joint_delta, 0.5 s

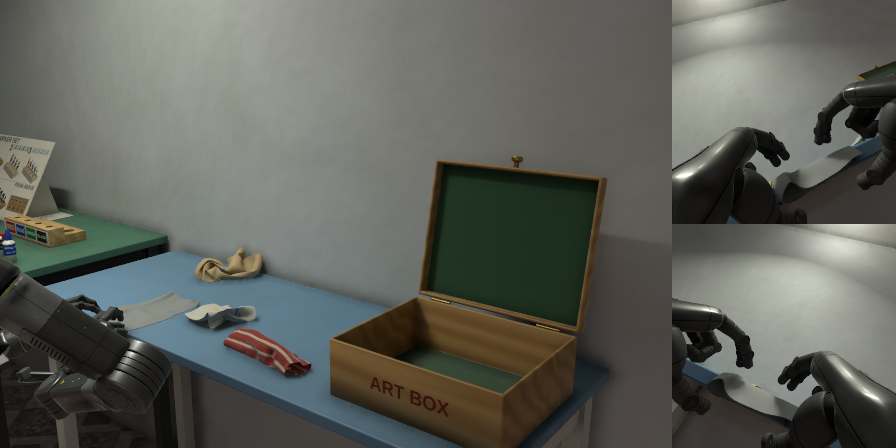R joints 53 41 -107 114 -81 -76 124, 437 -43 -5, 83 44 -34, 34 7 94, 59, tips 15 10 125, 24 84 126, 6 84 126, -10 41 66, -21 39 60. L joints 46 42 -97 114 -85 -69 123, 436 42 -5, 83 -44 -34, -34 8 -94, 60, tips 15 -9 124, 24 -84 125, 6 -84 125, -10 -40 66, -21 -39 60. Torso joints 174. Base. Camera -372 -1360 615, 75 62 -25, 64 -77 -1

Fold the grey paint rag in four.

R508500507491508511508491t500504500i500496500m500495500r500499500l501500500 L516497496491511502508489t500495500i500505500m500504500r500500501l501500500 B500500500
